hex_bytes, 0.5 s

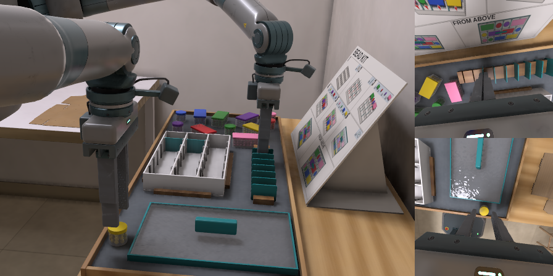R -133 371 645, 0 100 0, -10 0 -99, 45. L 143 397 990, 0 100 0, -9 0 -100, 1. Camera 1228, 1 35 94, 100 -4 0

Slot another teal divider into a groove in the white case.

800800800800800800A5178480C5CF800800800FF9
